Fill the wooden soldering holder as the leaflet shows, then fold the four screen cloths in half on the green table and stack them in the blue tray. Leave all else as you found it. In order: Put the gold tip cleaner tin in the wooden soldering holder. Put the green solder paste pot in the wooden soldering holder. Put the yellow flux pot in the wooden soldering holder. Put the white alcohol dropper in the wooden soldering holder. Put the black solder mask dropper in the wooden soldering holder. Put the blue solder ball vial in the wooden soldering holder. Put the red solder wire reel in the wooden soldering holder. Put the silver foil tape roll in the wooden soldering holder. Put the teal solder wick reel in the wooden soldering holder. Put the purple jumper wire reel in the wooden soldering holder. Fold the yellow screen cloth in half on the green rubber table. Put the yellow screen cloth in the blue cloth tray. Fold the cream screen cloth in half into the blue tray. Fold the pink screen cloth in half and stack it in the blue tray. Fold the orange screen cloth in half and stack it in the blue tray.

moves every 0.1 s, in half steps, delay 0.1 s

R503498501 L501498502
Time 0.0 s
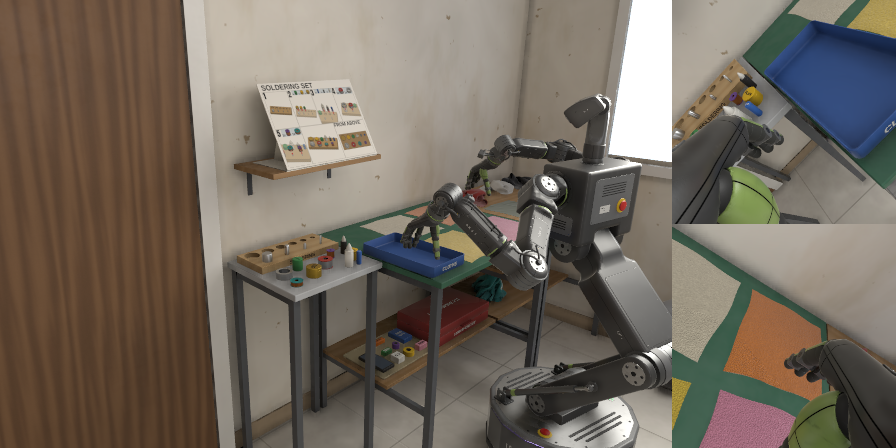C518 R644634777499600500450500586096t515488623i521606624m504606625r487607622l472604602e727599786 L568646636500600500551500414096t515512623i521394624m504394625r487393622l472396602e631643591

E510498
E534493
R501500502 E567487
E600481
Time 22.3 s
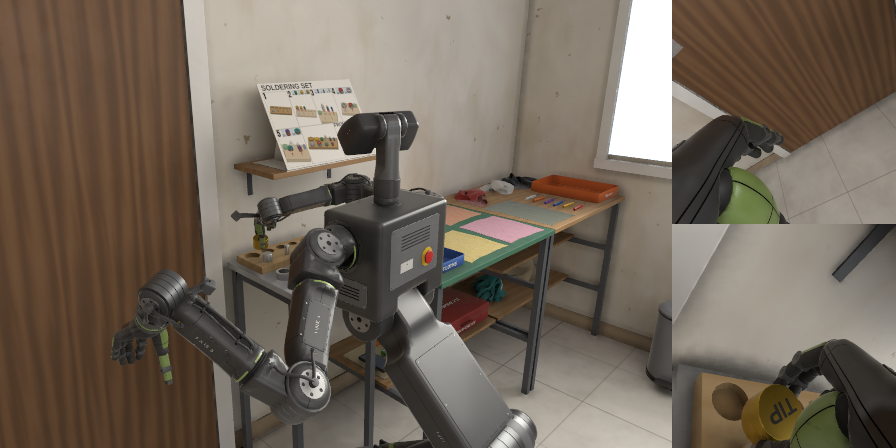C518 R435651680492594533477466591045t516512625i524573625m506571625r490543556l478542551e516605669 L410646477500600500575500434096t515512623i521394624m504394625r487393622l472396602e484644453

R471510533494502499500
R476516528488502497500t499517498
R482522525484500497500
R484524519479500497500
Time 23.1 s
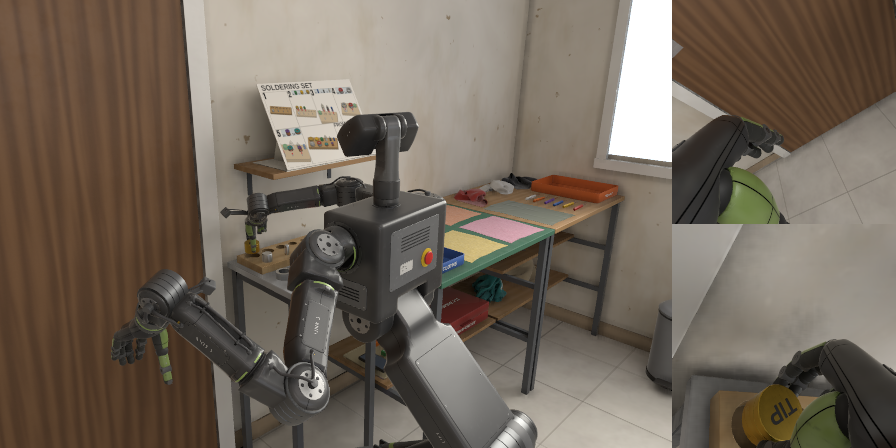C518 R426660689497599514477486596045t515512625i524573625m506571625r490543556l478542551e511609664 L410646477500600500575500434096t515512623i521394624m504394625r487393622l472396602e484644453

hold
hold
hold
hold
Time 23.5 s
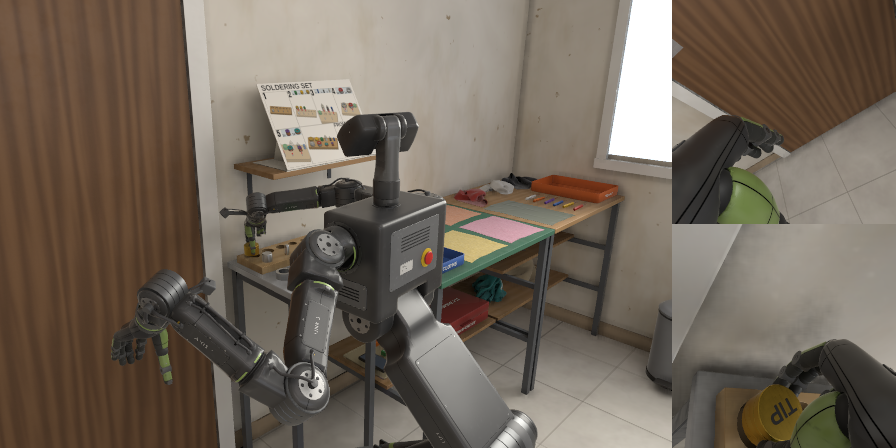C518 R426661688497599511477489597045t515512625i524573625m506571625r490543556l478542551e511609664 L410646477500600500575500434096t515512623i521394624m504394625r487393622l472396602e484644453

R502500501t501516498i499492498m501492498
R502504501500498500500
R503506499
R504506500
R503506499
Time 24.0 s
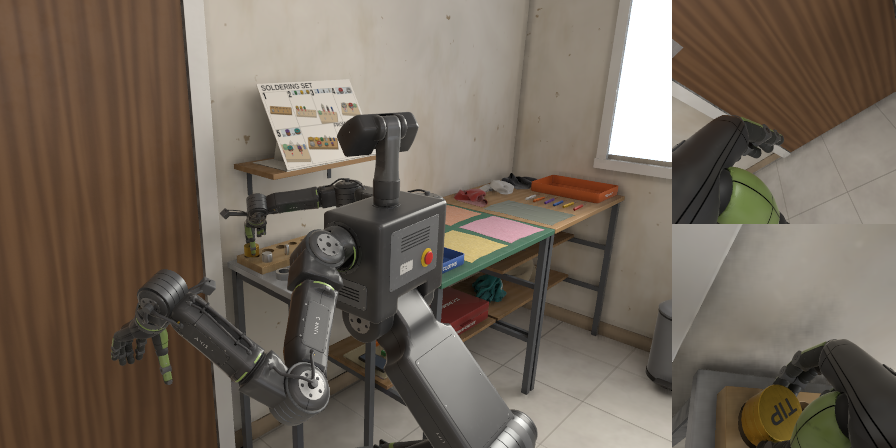C518 R426662688497599511476489596045t515512625i524572625m507571625r490543556l478542551e511610665 L410646477500600500575500434096t515512623i521394624m504394625r487393622l472396602e484644453

R502506501
R502506501
R502506501
R502508501t502517498
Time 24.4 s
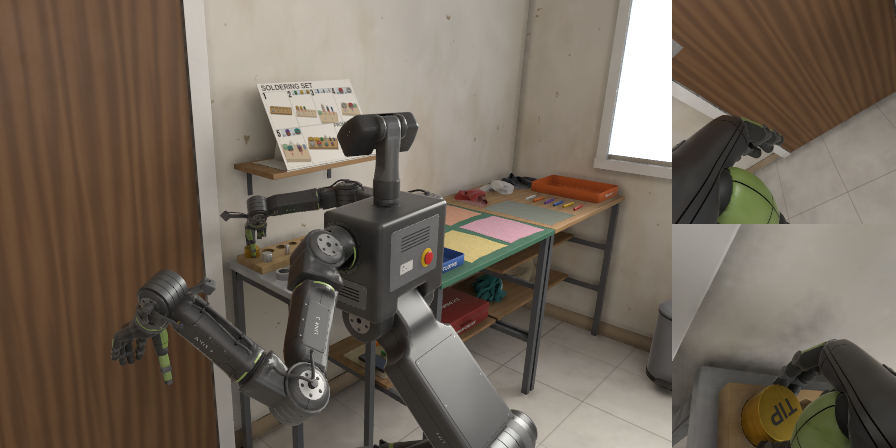C518 R426664688497599511476489596045t515512625i524572625m507571625r490543556l478542551e511611664 L410646477500600500575500434096t515512623i521394624m504394625r487393622l472396602e483644453

R502508501
R502504501
R502498501
hold
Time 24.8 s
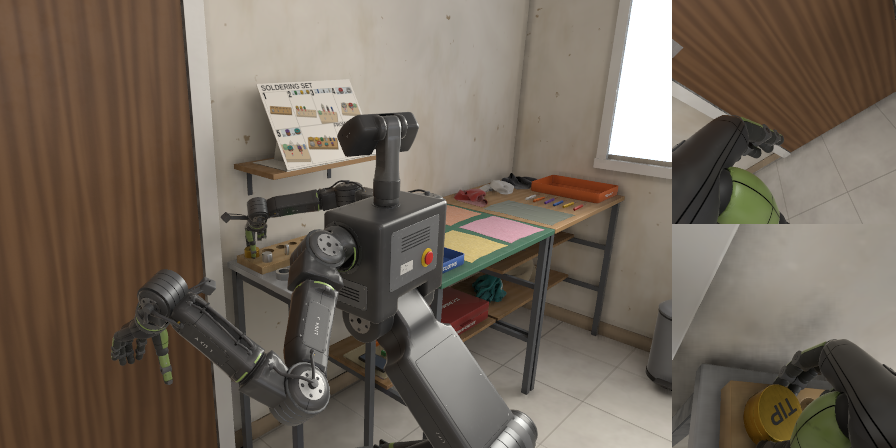C518 R426665688497599510476489596045t515512625i524572625m507571625r490543556l478542551e511611664 L410646477500600500575500434096t515512623i521394624m504394625r487393622l472396602e483644453

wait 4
Rt501511499i499495499m500495498
Rt500503500i500499500m500499500
Rt500498500i500501500m500502500
Rt500497500i500503500m500504500
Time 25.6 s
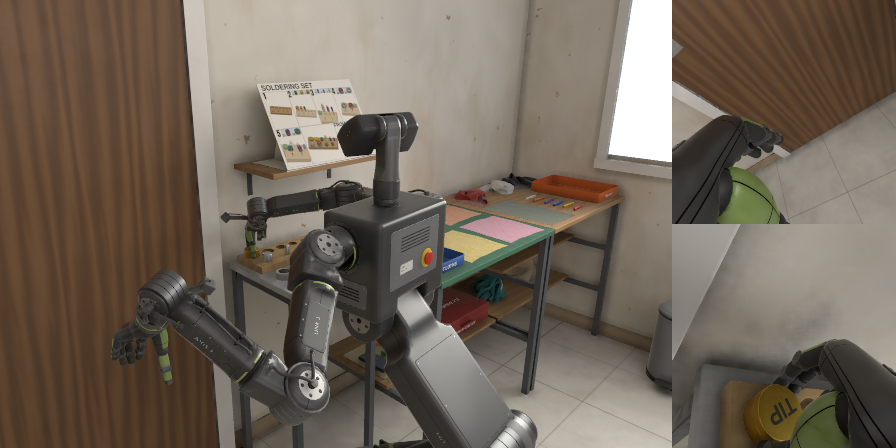C518 R426665688497599511476489596048t515510625i524573625m507572626r490543556l478542551e511611664 L410646477500600500575500434096t515512623i521394624m504394625r487393622l472396602e483644453

Rt500494500i500509500m500509500r500500501l500500501
Rt500492500i500512500m500513500r500499502l501498503
Ri500508500m500509500r500498506l501498505
Rt500496499r500499504l500499503
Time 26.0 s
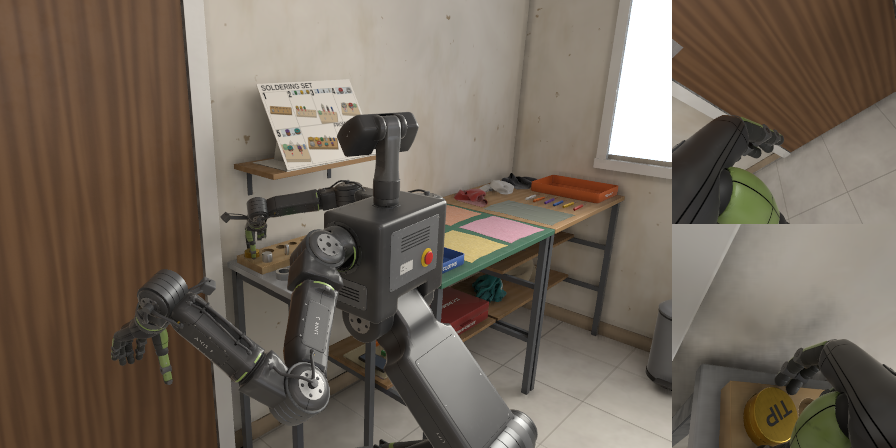C518 R426665688497599511476489596067t515503625i524585625m507585625r490541559l479540554e511611664 L410646477500600500575500434096t515512623i521394624m504394625r487393622l472396602e483644453

Rm499501500
Rt500502500r500500502l500500502
R503498499t500506500
Rr500500502
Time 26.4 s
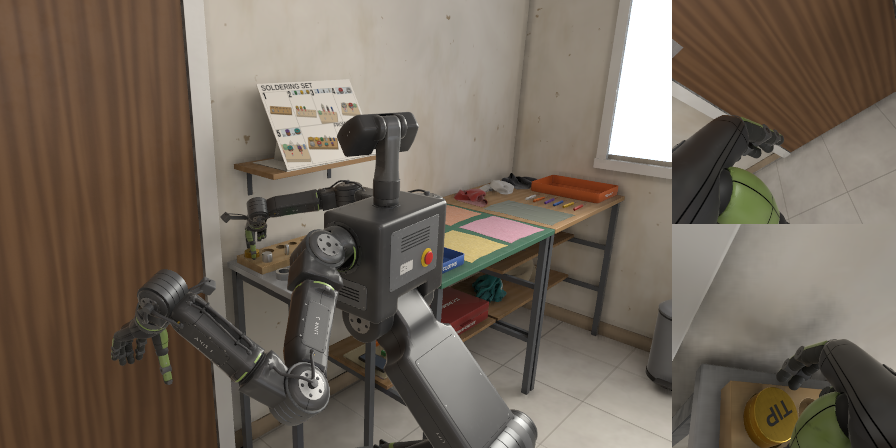C518 R426665688497599511476489596065t515505624i524585625m506585625r490541563l478540557e511611664 L410646477500600500575500434096t515512623i521394624m504394625r487393622l472396602e483644453

R503498499t500505500r500500502l500500502
R503498499r500500502
R503498499t500501500l501500501
Rr500499501l501500501
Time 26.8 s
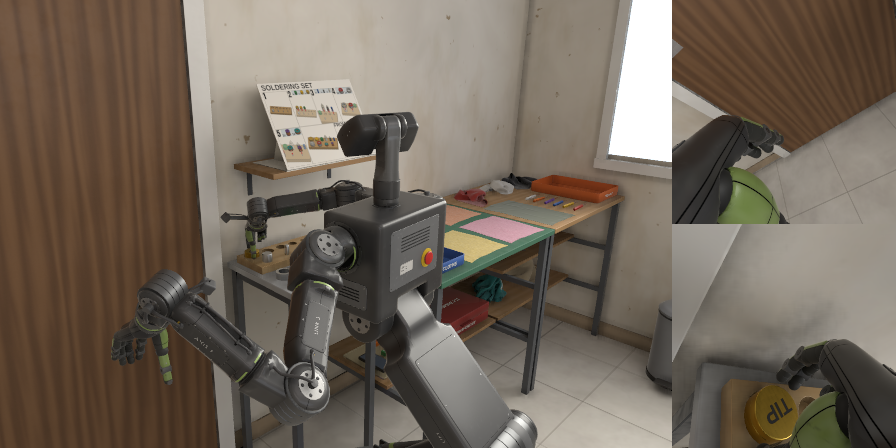C518 R427665688497599511476489596062t516509624i524585625m506585625r490541565l478540559e511611665 L410646477500600500575500434096t515512623i521394624m504394625r487393622l472396602e483644453

R502496501r500499501
R502490501502500501500l500499501
R503482499504500502500
R504476497507500503500
R509472495512500503500
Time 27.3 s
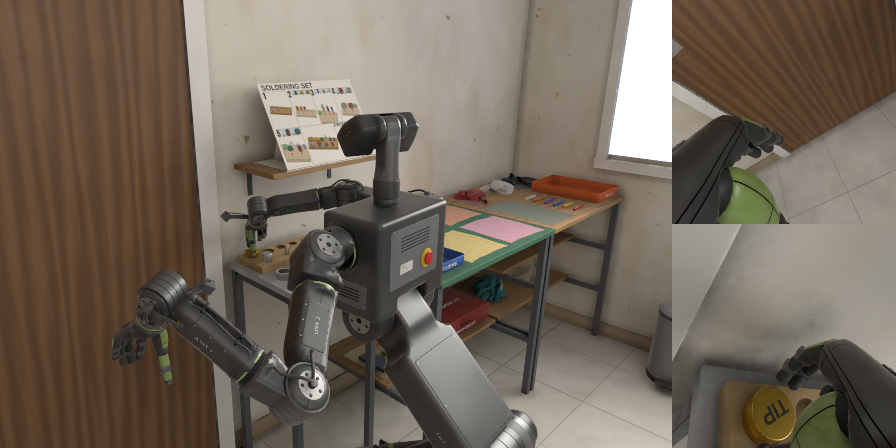C518 R427662688497599513476487596062t516508624i524585625m506585625r490540566l478539560e512610665 L410646477500600500575500434096t515512623i521394624m504394625r487393622l472396602e483644453

R522472491516498503500
R535472486520494505500
R544476481519492507500
R551482480515490505500
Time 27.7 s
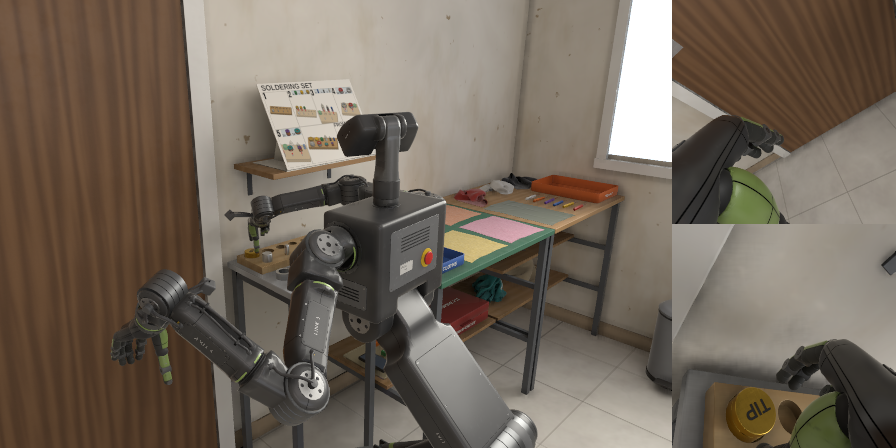C518 R433656685492596527474472592062t516508624i524585625m506585625r490540566l478539560e518606670 L410646477500600500575500434096t515512623i521394624m504394625r487393622l472396602e483644453

R559488477508486502500
R562494476498484499500
R565498475496484498500
R562498476495484497500
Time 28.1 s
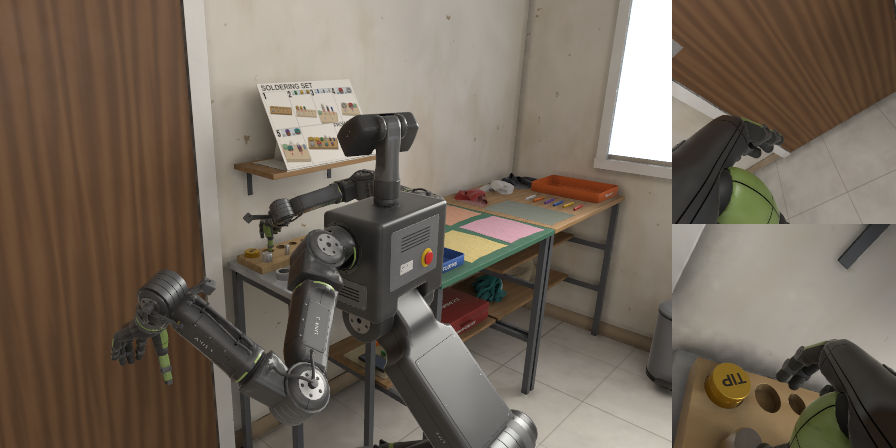C518 R446654680488595528464469588062t516508624i524585625m506585625r490540566l478539560e530604677 L410646477500600500575500434096t515512623i521394624m504394625r487393622l472396602e483644453

R559500479493486497500
R556504480491486496500
R550508484490486493500
R544510487488488492500
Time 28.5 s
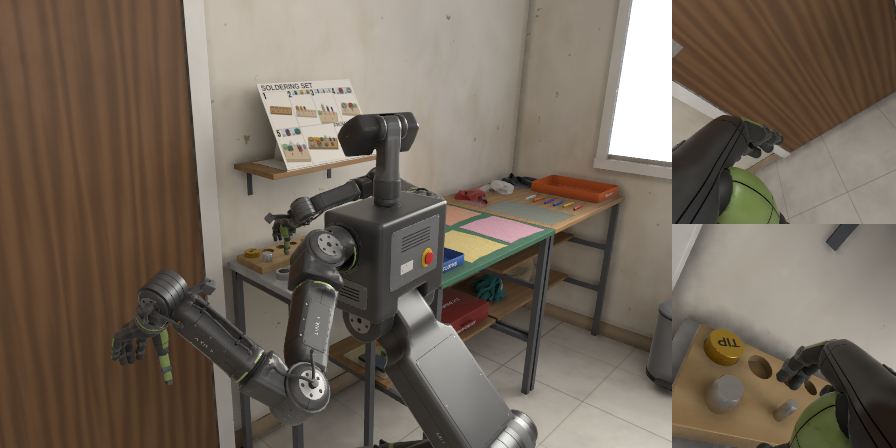C518 R456655675487596523455474585062t516508624i524585625m506585625r490540566l478539560e542603681 L410646477500600500575500434096t515512623i521394624m504394625r487393622l472396602e483644453

R541510488486490493500
R538510489486490493500
R531508490490492493500
R520504494495494496500
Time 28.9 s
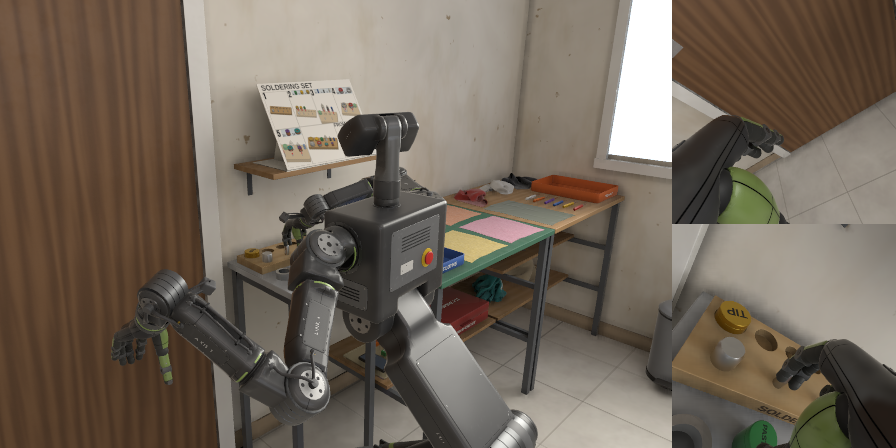C518 R465657672491599513447484583062t516508624i524585625m506585625r490540566l478539560e550603683 L410646477500600500575500434096t515512623i521394624m504394625r487393622l472396602e483644453

hold
R504500502498500499500
hold
hold
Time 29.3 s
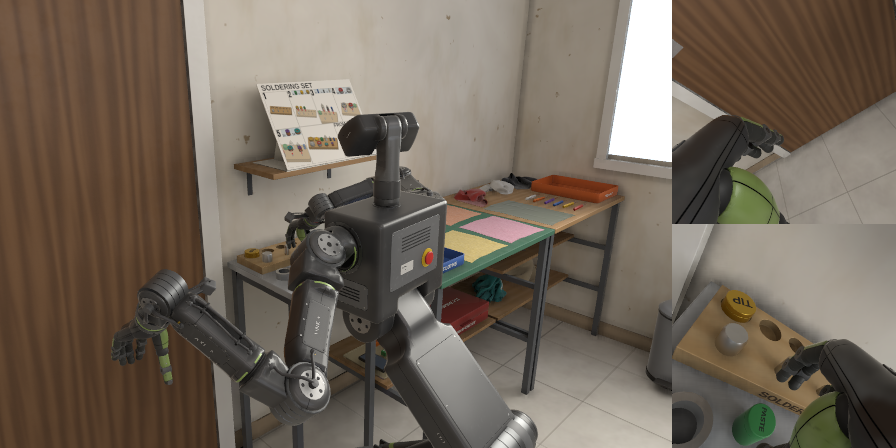C518 R467658672492599511445486583062t516508624i524585625m506585625r490540566l478539560e552603683 L410646477500600500575500434096t515512623i521394624m504394625r487393622l472396602e483644453

R499500502
Rt499503500i500497500m500498500
R501506503t500504500i500498500m500499500
R501512503t500502500m500499500
R501520503t500503500i500498500m500498500
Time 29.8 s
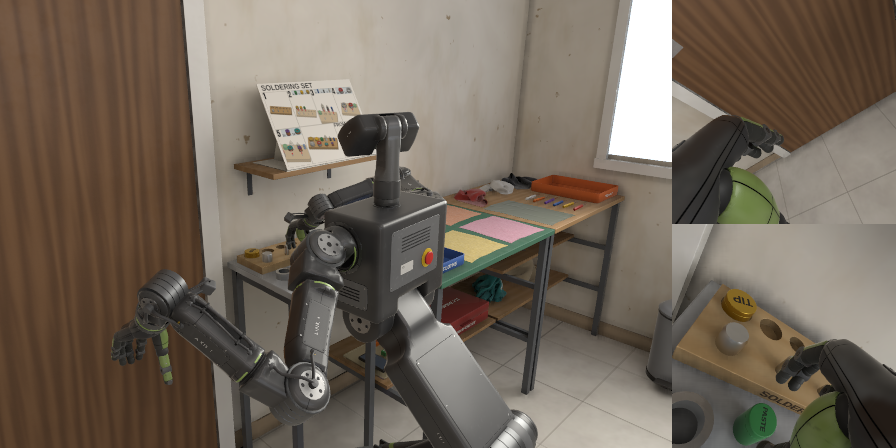C518 R467659672492599511445486583057t515511624i524583625m506584625r490540566l478539560e551604683 L410646477500600500575500434096t515512623i521394624m504394625r487393622l472396602e483644453

R501528503t500501500i500499500m500499500
R500532504t500503500i500498500m500498500
R500532504t500501500
R501526503t500503500i500498500m500498500l501500499
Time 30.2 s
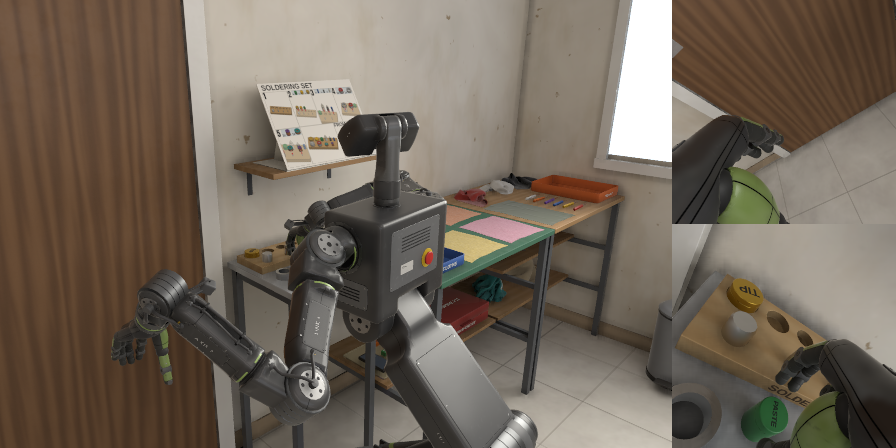C518 R467665672492599511445486583053t515514624i524581625m506582625r490540566l478539560e551607683 L410646477500600500575500434096t515512623i521394624m504394625r487393622l472396602e483644453

R501518503t499500500i500499500m500498500
R501510503t500499500
hold
hold
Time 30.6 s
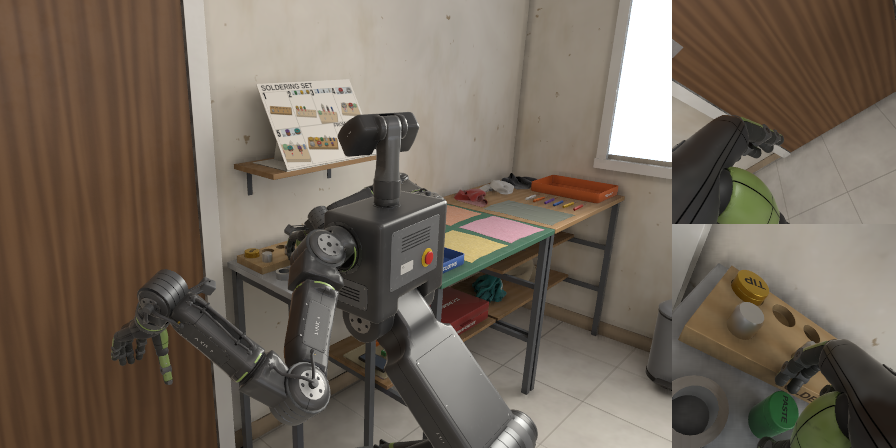C518 R466668672492599511445486583052t515513624i524580625m506581626r490540566l479539559e551609683 L410646477500600500575500434096t515512623i521394624m504394625r487393622l472396602e483644453

Rt500502500i500498500m500497500
Rt500505500i500495500m500495500
Ri500495500m500495500
Rt500504500i500495500m500495500
Rt500504500i500495500m500495500
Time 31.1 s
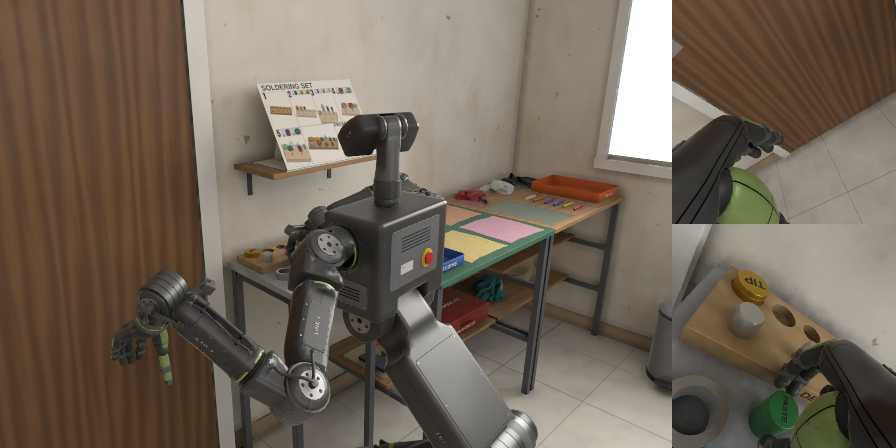C518 R466668672492599511445486583043t515518624i524575625m506575626r490540566l479539559e551609683 L410646477500600500575500434096t515512623i521394624m504394625r487393622l472396602e483644453

Ri500495500m500495500
Rt500504500i500495500m500495500
Rt500504500i500495500m500495500
Rt500504500i500495500m500495500
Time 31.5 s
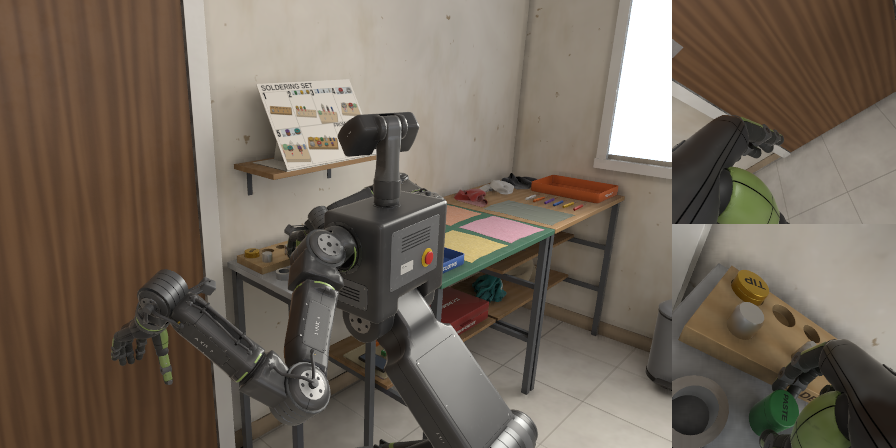C518 R466668672492599511445486583033t515521624i524569625m506569626r490540566l479539559e551609683 L410646477500600500575500434096t515512623i521394624m504394625r487393622l472396602e483644453

Rt499500500i500499500m500499500
Rt500506499i499497499m500498499
Rt501512498i499495499m500495498r500500497l500500498
Rt502516496i499493498m500493497
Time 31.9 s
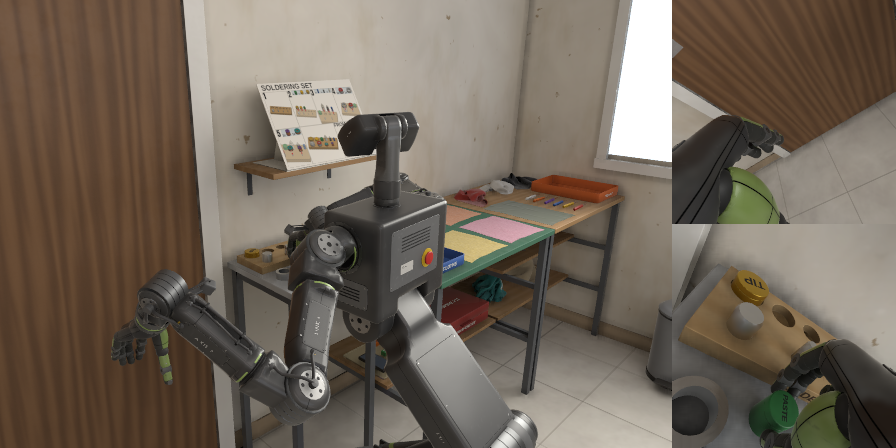C518 R466668672492599511445486583031t515522624i524568625m506567626r490540566l479539559e551609683 L410646477500600500575500434096t515512623i521394624m504394625r487393622l472396602e483644453

Rt501514497r500500497l501500497
Rt501515497i499491498m500492498r500500497
Rl501501497
Ri499492498r500500497
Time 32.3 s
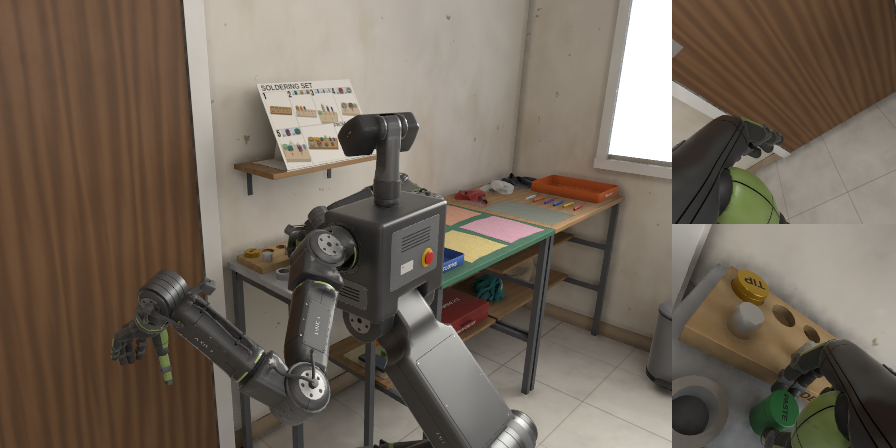C518 R466668672492599511445486583029t515523624i524567626m506567626r490540561l479539555e551609683 L410646477500600500575500434096t515512623i521394624m504394625r487393622l472396602e483644453

hold
Rm500493497r500501497l500500498
hold
R501502503
Rr499501499l500501499
hold
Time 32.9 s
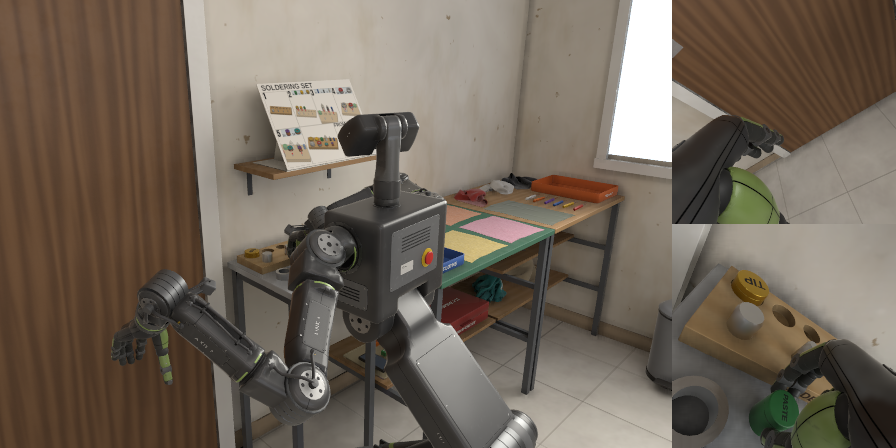C518 R466668672492599511445486583029t515523624i524567625m506566625r490541557l479540552e551609683 L410646477500600500575500434096t515512623i521394624m504394625r487393622l472396602e483644453

hold
R501492503r500501499l500501499
R501482503
R499470502502498501500
R499464502
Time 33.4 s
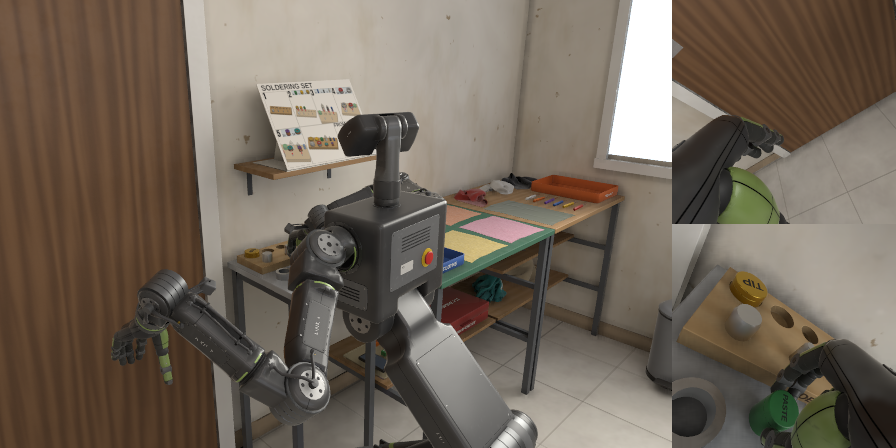C518 R467666672492599511445486583029t515523624i524567625m506566625r490542556l478541551e551607683 L410646477500600500575500434096t515512623i521394624m504394625r487393622l472396602e483644453

R498460510504500502500
R496458522506500505500
R491464538510500507500
R487470551515500511500
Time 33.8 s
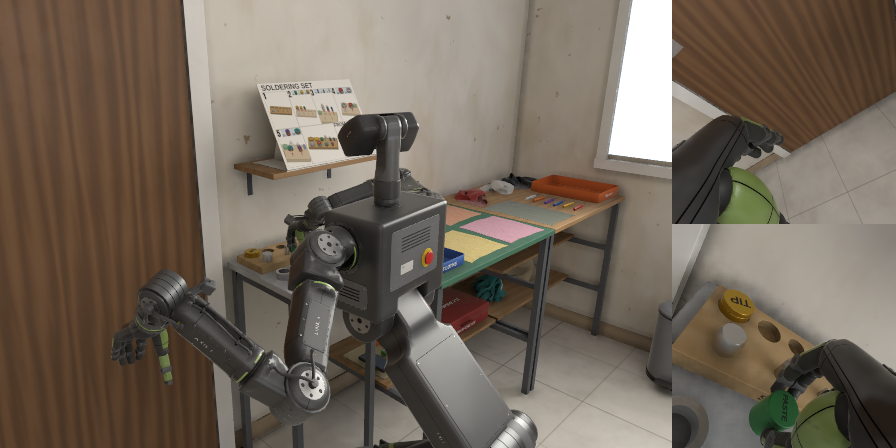C518 R465656677489598516445480581029t515523624i524567625m506566625r490542556l478541551e553604683 L410646477500600500575500434096t515512623i521394624m504394625r487393622l472396602e483644453

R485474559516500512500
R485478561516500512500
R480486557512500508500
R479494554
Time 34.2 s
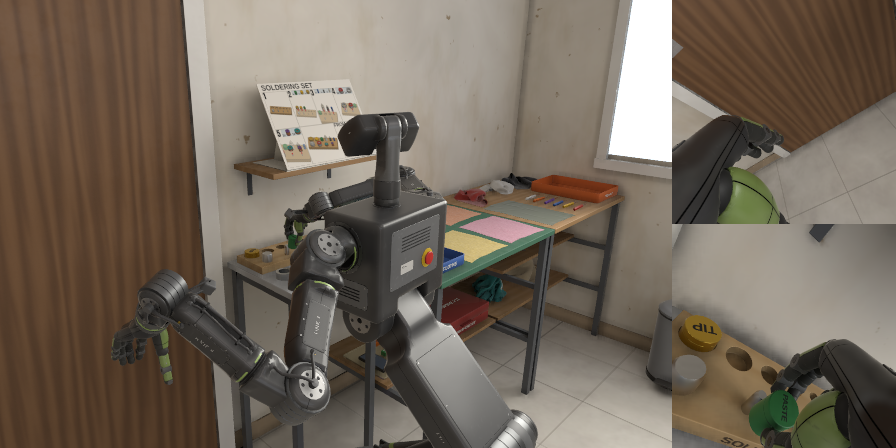C518 R461652690482595527447467579029t515523624i524567625m506566625r490542556l478541551e555604684 L410646477500600500575500434096t515512623i521394624m504394625r487393622l472396602e483644453

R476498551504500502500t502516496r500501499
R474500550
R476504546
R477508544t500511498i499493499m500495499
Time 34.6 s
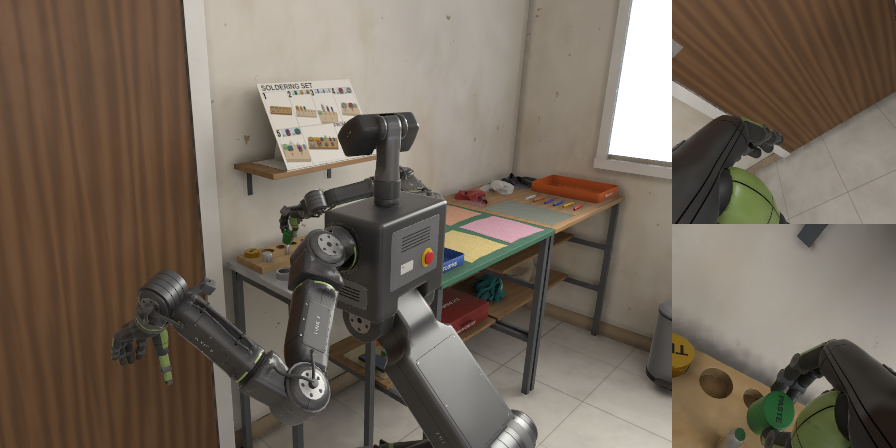C518 R456652699481594528447466578014t516533622i523562624m506561623r490543556l478542551e553604683 L410646477500600500575500434096t515512623i521394624m504394625r487393622l472396602e483644453

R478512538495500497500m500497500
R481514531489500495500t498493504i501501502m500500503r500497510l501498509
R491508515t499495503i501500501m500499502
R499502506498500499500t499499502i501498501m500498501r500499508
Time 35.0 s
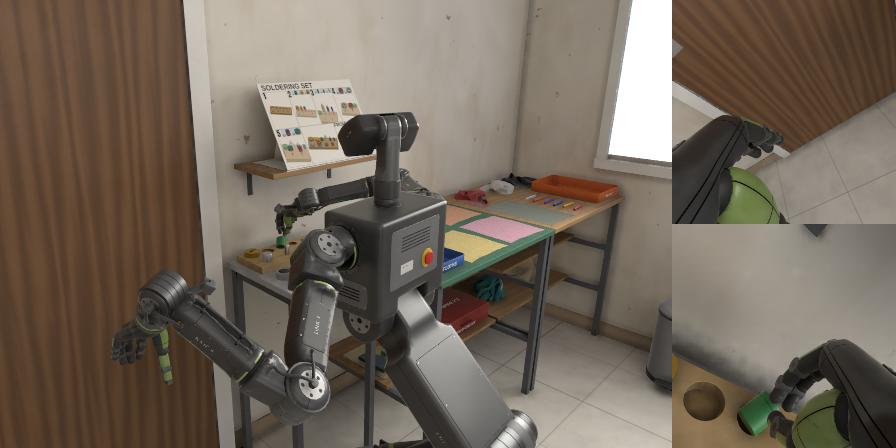C518 R452654706484596524447471580010t515534624i524560625m506559625r490540561l479540556e550605683 L410646477500600500575500434096t515512623i521394624m504394625r487393622l472396602e483644453

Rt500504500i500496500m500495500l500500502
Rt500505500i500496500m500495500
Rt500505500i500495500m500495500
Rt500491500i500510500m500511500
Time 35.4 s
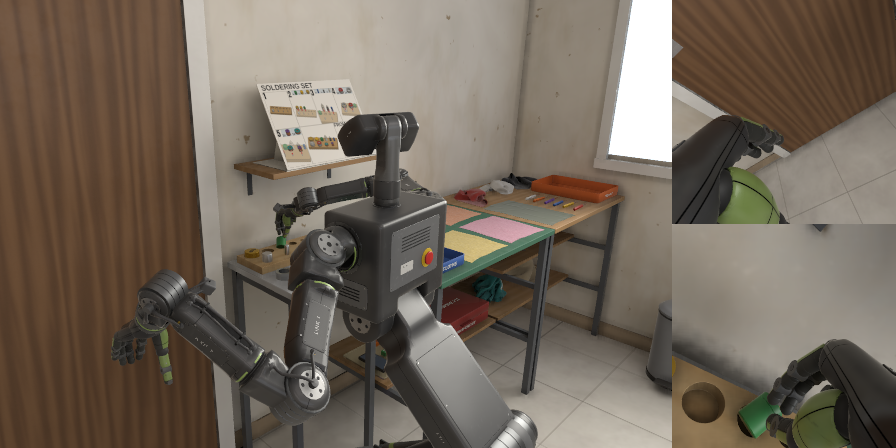C518 R452654706484596524447471580002t515537624i524555625m506554625r490540566l479539560e550605683 L410646477500600500575500434096t515512623i521394624m504394625r487393622l472396602e483644453

Rt500478500i501523500m500524500
Rt500477500i500520500
Ri499515500m500515500
hold
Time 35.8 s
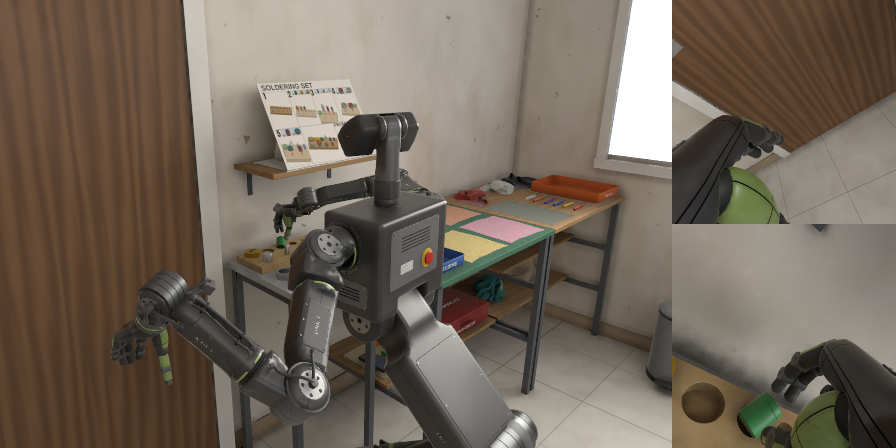C518 R452654706484596524447471580043t515517625i524575626m506575625r490540566l479539560e550605683 L410646477500600500575500434096t515512623i521394624m504394625r487393622l472396602e483644453

hold
hold
hold
R500500500497498501500
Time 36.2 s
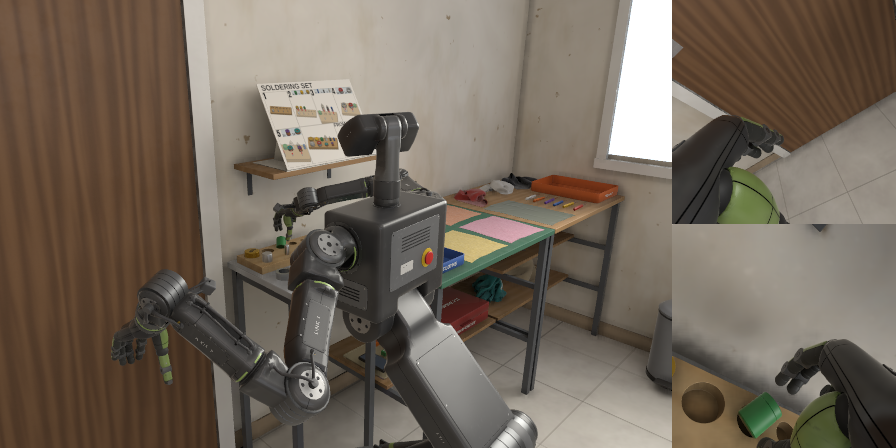C518 R452654706484596524447471580052t515513624i523580626m506580625r490540566l479539560e550605683 L410646477500600500575500434096t515512623i521394624m504394625r487393622l472396602e483644453

R496500500494496504500
R494502499490492507500
R490502498485488508500
R488504497482486509500
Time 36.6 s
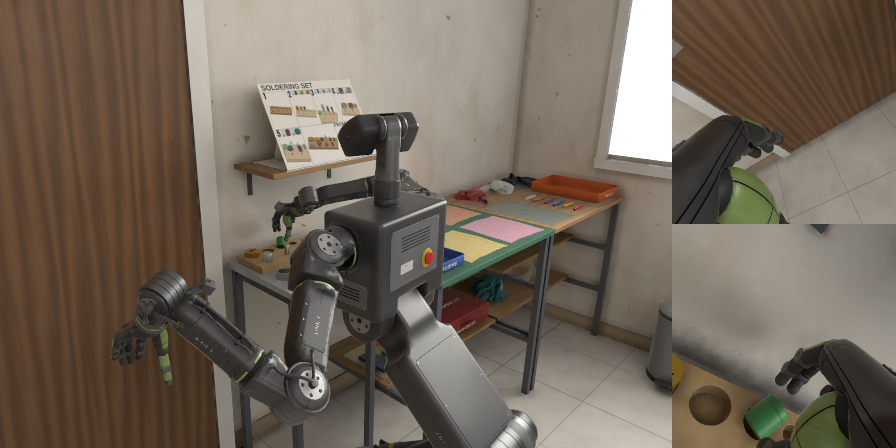C518 R449655705478597514442476578052t515513624i523580626m506580625r490540566l479539560e551605683 L410646477500600500575500434096t515512623i521394624m504394625r487393622l472396602e483644453

R486504496481484511500
R488506497480486510500
R490508502479488508500
R490510507476488504500
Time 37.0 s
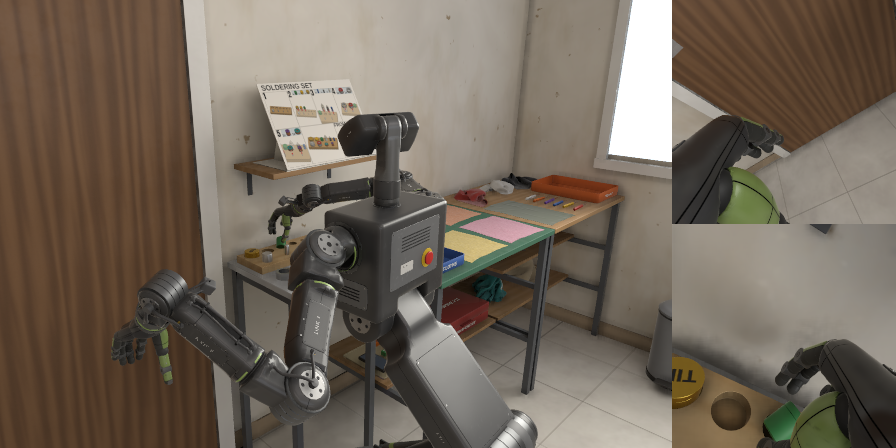C518 R446657704471596496436484575052t515513624i523580626m506580625r490540566l479539560e553607684 L410646477500600500575500434096t515512623i521394624m504394625r487393622l472396602e483644453

R491512509475490502500
R494514508478492501500
R497516507480494500500
R497514505485496499500
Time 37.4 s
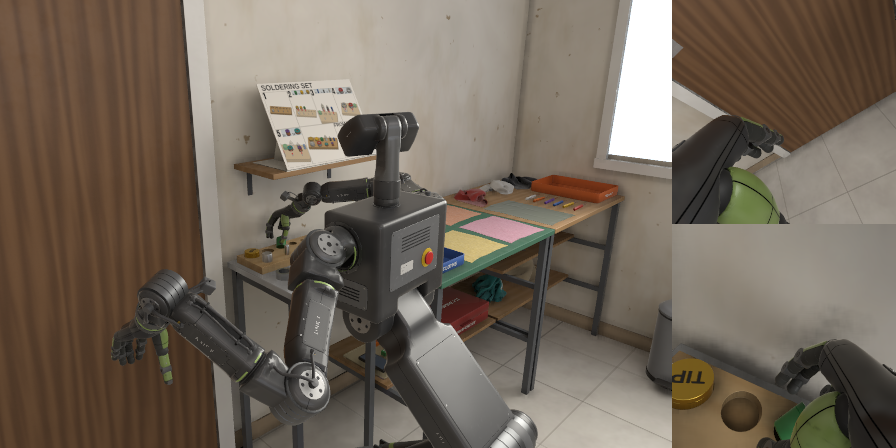C518 R445660705472594479431495573052t515513624i523580626m506580625r490540566l479539560e551609683 L410646477500600500575500434096t515512623i521394624m504394625r487393622l472396602e483644453

R498514504489498499500
R499516502494500499500
R501512503496500500500
R502506501496500498500
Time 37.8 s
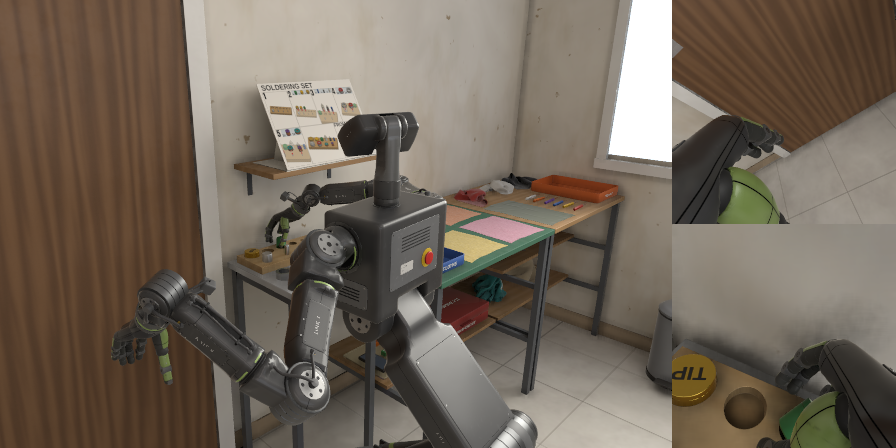C518 R445663705472593474431499572052t515513624i523580626m506580625r490540566l479539560e550611683 L410646477500600500575500434096t515512623i521394624m504394625r487393622l472396602e483644453

R502502501498500499500
hold
hold
hold
R505500504
